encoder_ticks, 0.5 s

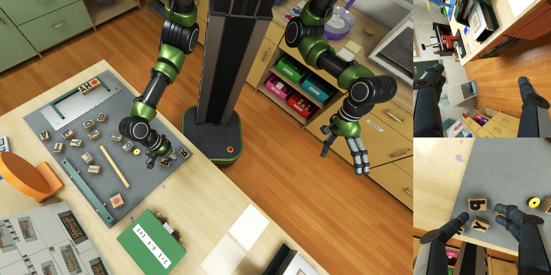R joints 24 -3 81 39 -86 77, 416 -297 70, -1 -1 -100, -28 -96 1, 46, tips 0 -32 145, 12 31 147, -12 31 146. L joints 10 -12 124 0 -100 -1, 495 295 301, 77 14 -62, -61 -9 -78, 126, tips 0 75 145, 12 -74 147, -12 -74 147. Torso joints 816. Base. Camera 679 -203 869, -41 10 -91, 2 99 10
2321,2017,2969,2489,1067,2923,46,0,-32,145,12,31,147,-12,31,146,2163,1908,3461,2043,909,2039,126,0,75,145,12,-74,147,-12,-74,147,816,0,0,2048

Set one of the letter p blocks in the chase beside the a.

2306,2014,2969,2507,1112,2963,46,0,-32,145,12,31,147,-12,30,146,2164,1908,3461,2044,909,2039,126,0,75,145,12,-74,147,-12,-74,147,816,0,0,2048
